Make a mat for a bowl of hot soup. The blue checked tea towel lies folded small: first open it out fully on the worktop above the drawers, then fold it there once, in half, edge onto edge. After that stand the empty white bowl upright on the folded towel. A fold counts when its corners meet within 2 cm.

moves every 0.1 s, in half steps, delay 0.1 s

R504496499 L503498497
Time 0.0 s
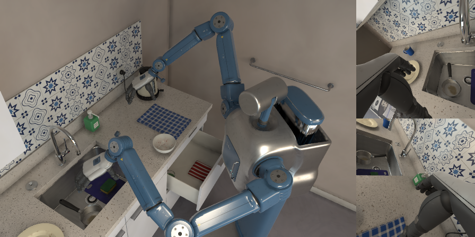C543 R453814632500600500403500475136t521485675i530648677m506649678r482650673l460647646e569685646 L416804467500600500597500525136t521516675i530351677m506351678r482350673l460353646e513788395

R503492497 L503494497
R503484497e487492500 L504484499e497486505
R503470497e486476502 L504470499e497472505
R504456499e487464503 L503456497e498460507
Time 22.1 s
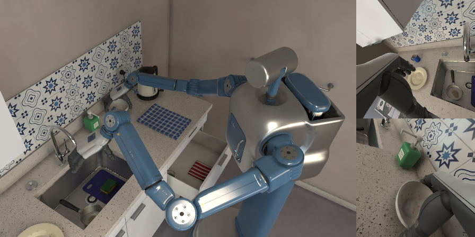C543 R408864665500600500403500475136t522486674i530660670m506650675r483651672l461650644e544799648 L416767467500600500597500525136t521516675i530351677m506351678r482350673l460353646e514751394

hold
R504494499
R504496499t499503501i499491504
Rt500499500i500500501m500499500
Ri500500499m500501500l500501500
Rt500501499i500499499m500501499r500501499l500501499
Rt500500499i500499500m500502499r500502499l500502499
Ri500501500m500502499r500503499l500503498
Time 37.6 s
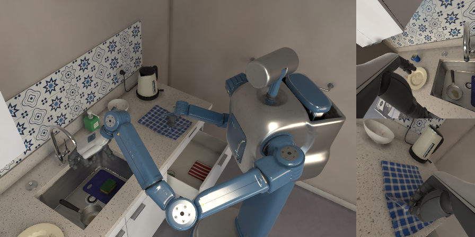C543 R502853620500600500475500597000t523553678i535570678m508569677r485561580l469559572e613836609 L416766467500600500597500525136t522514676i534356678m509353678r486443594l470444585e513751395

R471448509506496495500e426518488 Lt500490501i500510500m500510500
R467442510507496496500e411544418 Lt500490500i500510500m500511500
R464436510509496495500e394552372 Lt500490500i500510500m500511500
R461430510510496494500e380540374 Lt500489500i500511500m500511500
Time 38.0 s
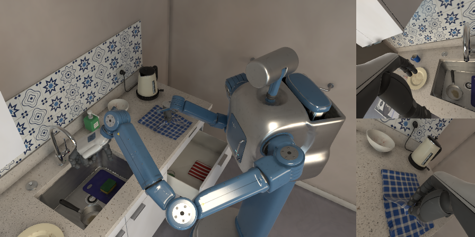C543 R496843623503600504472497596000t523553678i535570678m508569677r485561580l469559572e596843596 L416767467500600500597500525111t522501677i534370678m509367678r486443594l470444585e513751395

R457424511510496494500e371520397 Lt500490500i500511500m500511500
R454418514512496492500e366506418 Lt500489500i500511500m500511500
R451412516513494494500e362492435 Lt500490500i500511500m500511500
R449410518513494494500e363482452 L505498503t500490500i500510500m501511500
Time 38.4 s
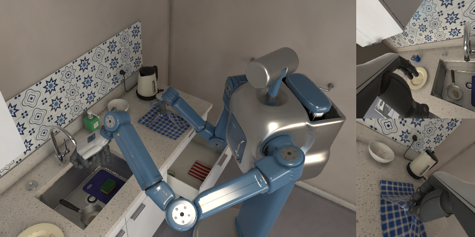C543 R486826626509599511468493594000t523553678i535570678m508569677r485561580l469559572e568844577 L416767467500600500597500525084t522488677i534384678m508381678r486443594l470444585e513751395

R450408512515494493500e372472465 L514504507504500502500t500490500i500505500m501511500
R453408504515494493500e383466469 L530514516508498503500t500490500i500505500m500505500
R460412490515494493500e397464467 L548526528514496507500t500492500i500504500m500505500
R465416478515494493500e406462444 L564540540519496510500t500497500m500504500
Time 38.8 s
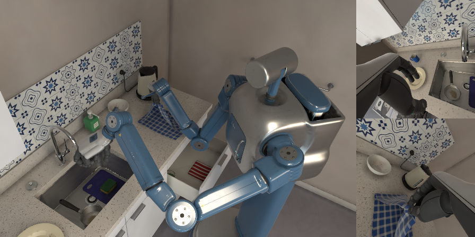C543 R475808628514597519463487592000t523553678i535570678m508568677r485561580l469559572e542838571 L419769470498600504597501526062t522475677i534393678m509392678r486443594l470444585e515756393

R468416472512492492500e413458430 L573548551523494509500i500501500m500501500
R470418468512492492500e419454425 L578552554523494509500t501485497i499508499m500507498r500499497l500500498
R468420469515494493500e430456447 L578554557523494509500t500498500i500501500m500501500r499500500l500501500
R467422468515494493500e437458476 L578556557525496507500i500499500r500500501l500500501
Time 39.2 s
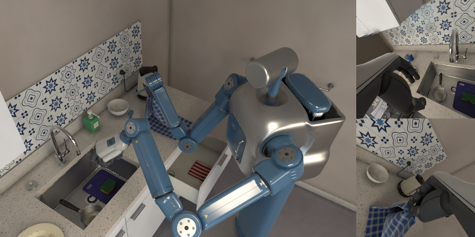C543 R468790623518594528457482589000t523553678i535570678m508568677r485561580l469559572e525828557 L434779482489597520595505530047t522466676i533399678m509397677r486443592l470444584e523773390

R468420469512492492500e439454463 L578554560526496509500t499507501l500500501
R470420471512492492500e441450456 L579554558526494509500
R470420468512492492500 L578556557523494509500
R471420467512494492500 L578556554523496509500
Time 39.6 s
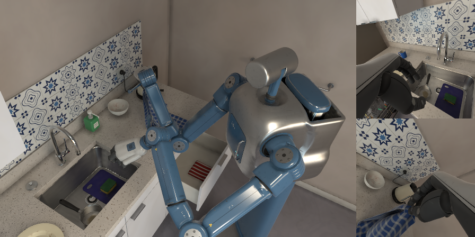C543 R460773617522590538452476584000t523553678i535570678m508568677r485561580l469559572e512818551 L449791495480591537593506536055t521472676i533396678m509396678r486443594l470445585e532791391

R471420470512494492500 L578556557525496510500
R470422471512494492500 L578556557525494510500e563580514
R471422470512492492500 L577556558525494510500e564576516
R471420470510492494500 L577554558526496509500e572576519
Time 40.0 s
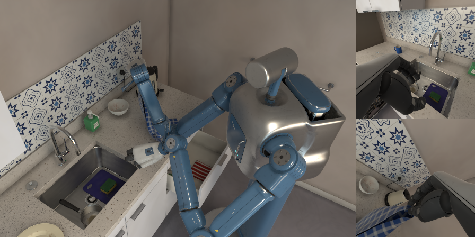C543 R453756611526584547446472580000t523553678i535570678m508568677r485561580l469559572e501808551 L465802508471581551591507541055t521472676i533395678m509396678r486443594l469445585e546809395

R474416470510492494500 L570550556526496509500e573572524
R481410472510492494500 L556540552525494510500e566562525
R489406472510494494500 L539530551522494510500
R493400474510494494500e456434498 L525520550522496510500
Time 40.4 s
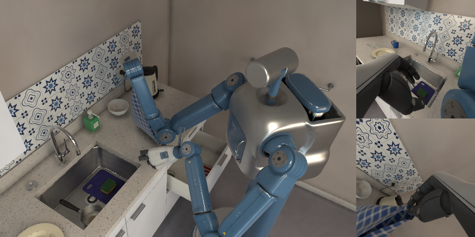C543 R448735605529578556440469574000t523553678i535570678m508567677r485561580l469559572e492795549 L478812522462567564588506546055t521472676i533395678m509396678r486443594l469445585e560823401

R498396476510494494500 L516514549523496509500
R500394476510492494500 L514512546523494509500
R502392475510492494500 L514512546522494510500e540532534
R502392475512494492500 L514510546523494512500e537530534
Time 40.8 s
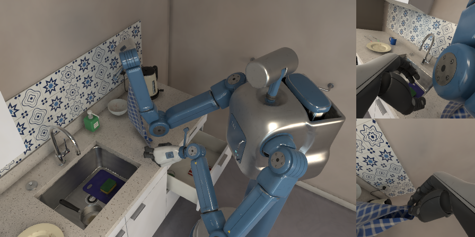C543 R447716601530573562435468569000t523553678i535570678m508567677r485561580l469559572e483779548 L480814532456555571587504550055t521472676i533395678m509396678r486443594l469445585e569831409

R500392476512494492500 L511510546523494512500
R500394476510494494500 L511512546522494510500
R500394476510494494500e477422488 L512510548522494510500
R502400475510494494500e481426493 L512510545522494510500
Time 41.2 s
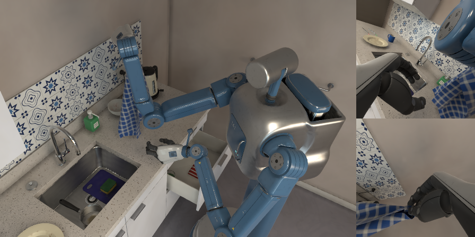C543 R446690596531565569430467563000t523553678i535570678m508567676r485561580l469559572e477762545 L481816544449537578584502554055t521472676i533395678m509396678r486443594l469445585e578837418

R503412479509494495500 L511508541521496509500
R503436485507494496500 L508506528514498507500
R504460489 L507502515508498503500
R503482495 L504502505
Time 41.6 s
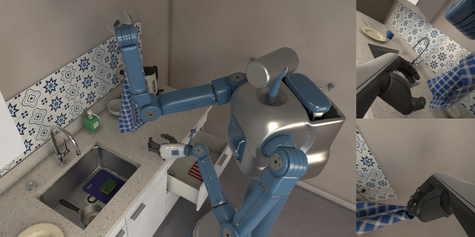C543 R446676593531561573427466559000t523553678i535570678m508567676r485561580l469559572e474750544 L482817551446527580583501556055t521472676i533395678m509396678r486443594l469445585e585841425

hold
hold
hold
hold
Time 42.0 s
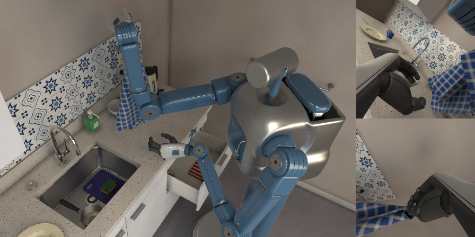C543 R445675593531561573427466559000t523553678i535570678m508567676r485561580l469559572e474750544 L482818551446526580583500556055t521472676i533395678m509396678r486443594l469445585e585841425

hold
R507494496 L505494496e490496495
L505494496e492496494
L505496496e495498497
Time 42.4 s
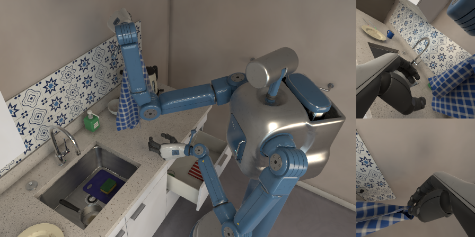C543 R446675593531561573427466559000t523553678i535570678m508567676r485561580l469559572e474750544 L483817551446526580583500556055t521472676i533395678m509396678r486443594l469445585e584841424

Le496500498
hold
hold
hold
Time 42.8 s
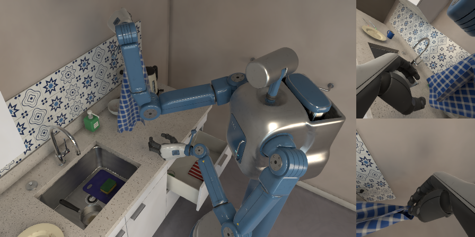C543 R446675593531561573427466559000t523553678i535570678m508567676r485561580l469559572e474750544 L483817551446526580583500556055t521472676i533395678m509396678r486443594l469445585e585841424

hold
hold
hold
hold
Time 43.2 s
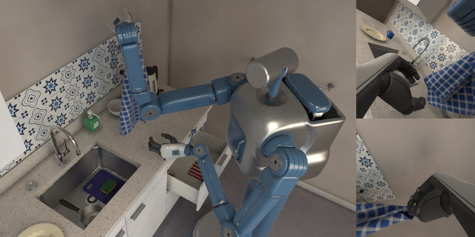C543 R446675593531561573427466559000t523553678i535570678m508567676r485561580l469559572e474750544 L483817551446526580583500556055t521472676i533395678m509396678r486443594l469445585e585841424

hold
hold
hold
hold
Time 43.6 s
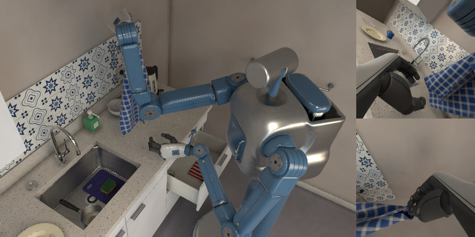C543 R446675593531561573427466559000t523553678i535570678m508567676r485561580l469559572e474750544 L483817551446526580583500556055t521472676i533395678m509396678r486443594l469445585e585841424

hold
hold
hold
hold
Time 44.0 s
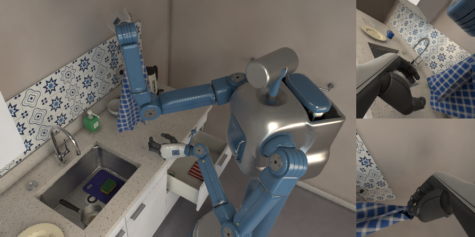C543 R446675593531561573427466559000t523553678i535570678m508567676r485561580l469559572e474750544 L483817551446526580583500556055t521472676i533395678m509396678r486443594l469445585e585841424

hold
hold
hold
hold
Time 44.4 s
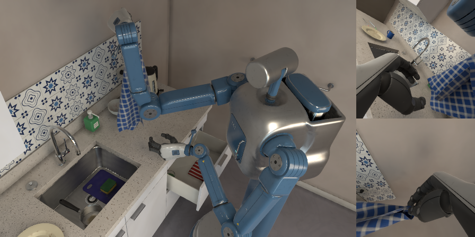C543 R446675593531561573427466559000t523553678i535570678m508567676r485561580l469559572e474750544 L483817551446526580583500556055t521472676i533395678m509396678r486443594l469445585e585841424

hold
hold
hold
hold
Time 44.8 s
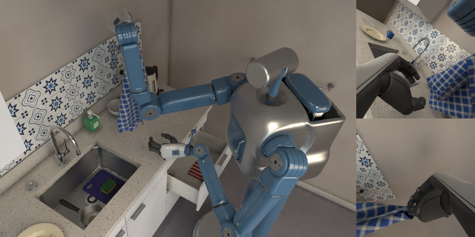C543 R446675593531561573427466559000t523553678i535570678m508567676r485561580l469559572e474750544 L483817551446526580583500556055t521472676i533395678m509396678r486443594l469445585e585841424

hold
hold
hold
hold
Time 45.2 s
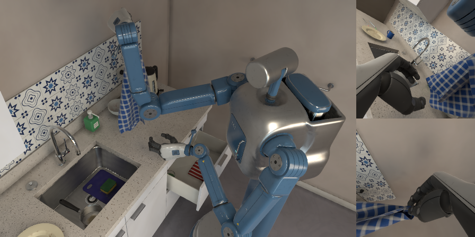C543 R446675593531561573427466559000t523553678i535570678m508567676r485561580l469559572e474750544 L483817551446526580583500556055t521472676i533395678m509396678r486443594l469445585e585841424

hold
hold
hold
hold
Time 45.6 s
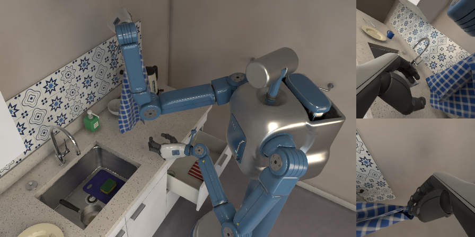C543 R446675593531561573427466559000t523553678i535570678m508567676r485561580l469559572e474750544 L483817551446526580583500556055t521472676i533395678m509396678r486443594l469445585e585841424

hold
hold
hold
hold
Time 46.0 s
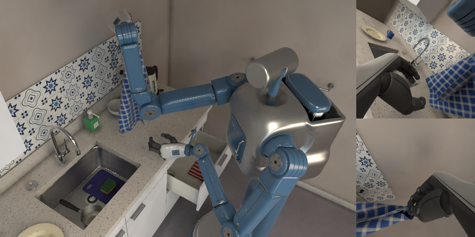C543 R446675593531561573427466559000t523553678i535570678m508567676r485561580l469559572e474750544 L483817551446526580583500556055t521472676i533395678m509396678r486443594l469445585e585841424

hold
hold
hold
hold
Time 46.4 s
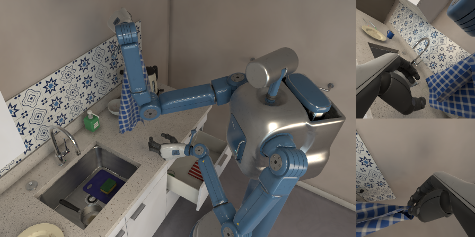C543 R446675593531561573427466559000t523553678i535570678m508567676r485561580l469559572e474750544 L483817551446526580583500556055t521472676i533395678m509396678r486443594l469445585e585841424

hold
hold
hold
hold
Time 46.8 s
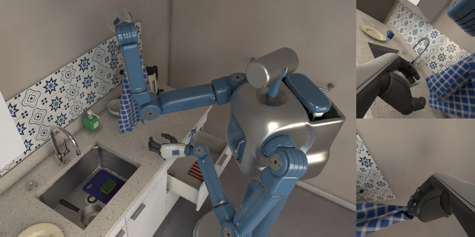C543 R446675593531561573427466559000t523553678i535570678m508567676r485561580l469559572e474750544 L483817551446526580583500556055t521472676i533395678m509396678r486443594l469445585e585841424

hold
hold
hold
hold
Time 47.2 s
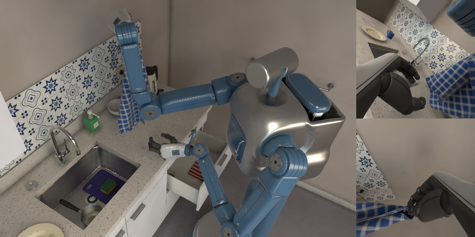C543 R446675593531561573427466559000t523553678i535570678m508567676r485561580l469559572e474750544 L483817551446526580583500556055t521472676i533395678m509396678r486443594l469445585e585841424

hold
hold
hold
hold
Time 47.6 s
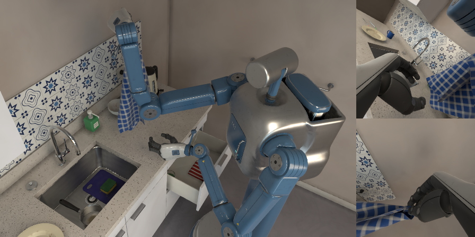C543 R446675593531561573427466559000t523553678i535570678m508567676r485561580l469559572e474750544 L483817551446526580583500556055t521472676i533395678m509396678r486443594l469445585e585841424

hold
hold
hold
hold
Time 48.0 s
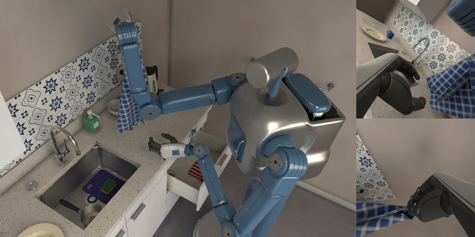C543 R446675593531561573427466559000t523553678i535570678m508567676r485561580l469559572e474750544 L483817551446526580583500556055t521472676i533395678m509396678r486443594l469445585e585841424

hold
hold
hold
hold
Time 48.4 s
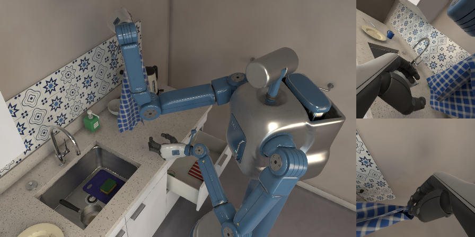C543 R446675593531561573427466559000t523553678i535570678m508567676r485561580l469559572e474750544 L483817551446526580583500556055t521472676i533395678m509396678r486443594l469445585e585841424

hold
hold
hold
hold
hold
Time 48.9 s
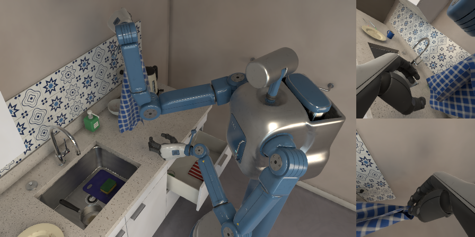C543 R446675593531561573427466559000t523553678i535570678m508567676r485561580l469559572e474750544 L483817551446526580583500556055t521472676i533395678m509396678r486443594l469445585e585841424

hold
hold
hold
hold
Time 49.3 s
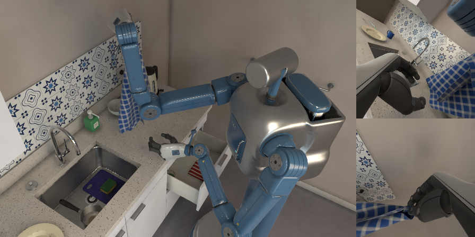C543 R446675593531561573427466559000t523553678i535570678m508567676r485561580l469559572e474750544 L483817551446526580583500556055t521472676i533395678m509396678r486443594l469445585e585841424

hold
hold
hold
L493500514
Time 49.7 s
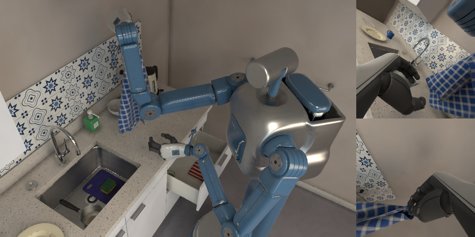C543 R446675593531561573427466559000t523553678i535570678m508567676r485561580l469559572e474750544 L483817551446526580583500556055t521472676i533395678m509396678r486443594l469445585e585841424

L481502533501502502500e474494525
L466504556501504502500e456490541
L455506570500506500500e448486553
R503498497 L452506579500508500500e447484561
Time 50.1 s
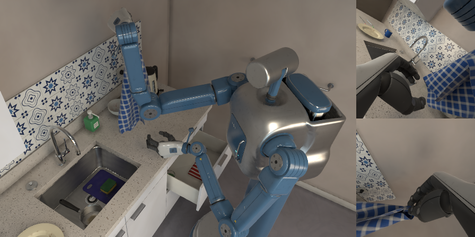C543 R446675593531561573427466559000t523553678i535570678m508567676r485561580l469559572e474750544 L477818560447525581584500554055t521472676i533395678m509396678r486443594l469445585e577839433

L452504579500508500500e443480560
L455506573500506500500e424466547
L460504569500504500500e406452531
L466504556e410450525
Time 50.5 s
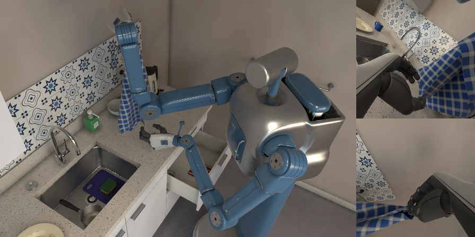C543 R446675593531561573427466559000t523553678i535570678m508567676r485561580l469559572e474750544 L466820577451525584587500550055t521472676i533395678m509396678r486443594l469445585e563833443

L475504545499502498500e426456522
L483502538e439460521
L485500537e458468528
L483500536e475478535
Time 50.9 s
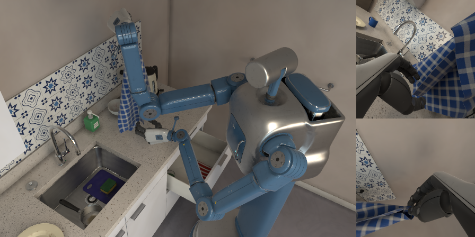C543 R445675593531561573427466559000t523553678i535570678m508567676r485561580l469559572e474750543 L461821587452524584587500549055t521472676i533395678m509396678r486443594l469445585e551825448

L486502536e485484537
L489502528
L492500518
L497498505
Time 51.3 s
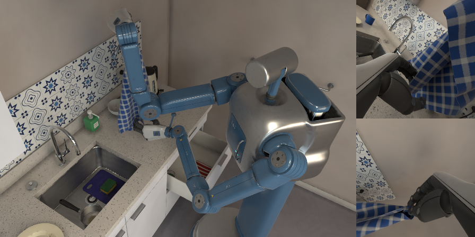C543 R446675593531561573427466559000t523553678i535570678m508567676r485561580l469559572e474750543 L457822595453525584587500549055t521472676i533395678m509396678r486443594l469445585e549823455

hold
hold
hold
hold
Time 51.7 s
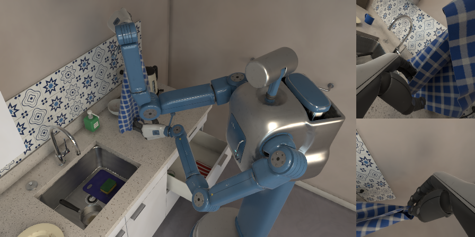C543 R446675593531561573427466559000t523553678i535570678m508567676r485561580l469559572e474750543 L457822595453525584587500549055t521472676i533395678m509396678r486443594l469445585e549823455

hold
hold
hold
hold
Lt500496500i500503500m500503500
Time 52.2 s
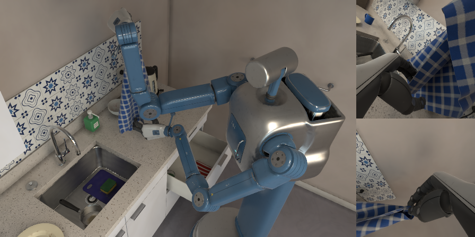C543 R446675593531561573427466559000t523553678i535570678m508567676r485561580l469559572e474750543 L457822595453525584587500549055t521472676i533395678m509396678r486443594l469445585e549823455

Lt500494500i500504500m500505500
Li500504500
Lt500496500i500504500m500505500
Lt500497500i500504500m500505500
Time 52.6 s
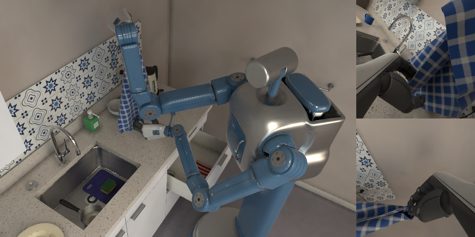C543 R446675593531561573427466559000t523553678i535570678m508567676r485561580l469559572e474750543 L457822595453525584587500549044t522466676i533400678m509401678r486443594l469445585e549823455

Lt500497500i500504500m500505500
Lt500496500i500504500m500505500
Lt500496500i500504500m500505500
Lt500496500i500504500m500505500
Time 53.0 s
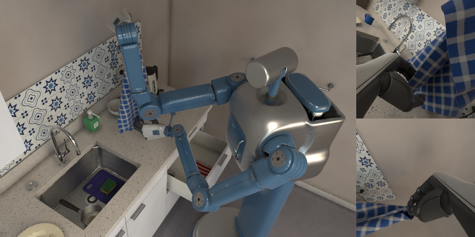C543 R446675593531561573427466559000t523553678i535570678m508567676r485561580l469559572e474750543 L457822595453525584587500549033t522461677i533406678m509409678r486443594l469445585e549823455

Lt500496500i500504500m500505500
Lt500496500i500504500m500505500
Lt499496500i500504500m500505500
Lt499496500i500505500m500505500
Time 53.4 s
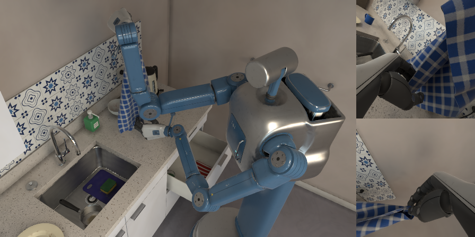C543 R446675593531561573427466559000t523553678i535570678m508567676r485561580l469559572e474750543 L457822595453525584587500549024t522457677i533410678m509414678r486443594l469445585e549823455

Lt500496500i500505500m500505500
Lt500496500i500505500m500505500
Lt500496500i500505500m500505500
Lt500496500i500505500m500505500
